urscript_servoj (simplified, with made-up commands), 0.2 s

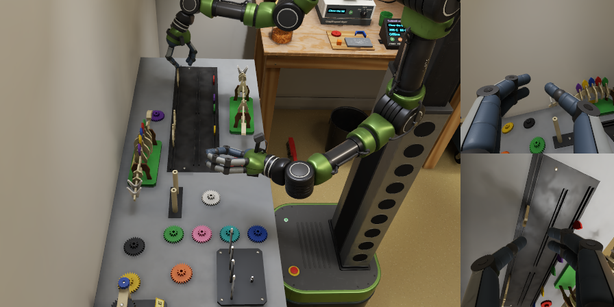R joints 17 24 67 24 -67 136, 627 -356 981, -11 -2 -99, -92 -38 11, 32, tips 0 -25 146, 12 24 147, -12 24 146. L joints 32 -17 100 85 -72 -25, 526 279 1128, 99 -5 12, -1 -94 -34, 22, tips 0 20 145, 12 -19 147, -12 -19 147. Torso joints 830. Base. Camera 546 1059 1945, -6 -69 -72, -100 4 5
right: servoj([0.3044, 0.4197, 1.1651, 0.4216, -1.1619, 2.3658])
right: rq_move(191)
right: set_thumb([0.000, -0.025, 0.146])
right: set_index([0.012, 0.024, 0.147])
right: set_middle([-0.012, 0.024, 0.146])
left: servoj([0.5516, -0.2983, 1.7518, 1.4785, -1.2480, -0.4304])
left: rq_move(210)
left: set_thumb([0.000, 0.020, 0.145])
left: set_index([0.012, -0.019, 0.147])
left: set_middle([-0.012, -0.019, 0.147])
set_torso([0.830])
set_base([0.000, 0.000, 0.0000])

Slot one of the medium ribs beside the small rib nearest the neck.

right: servoj([0.2814, 0.4483, 1.0737, 0.2260, -0.9490, 2.7466])
right: set_thumb([0.000, -0.025, 0.145])
right: set_index([0.012, 0.024, 0.146])
left: rq_move(211)
set_base([0.000, 0.000, -0.0002])
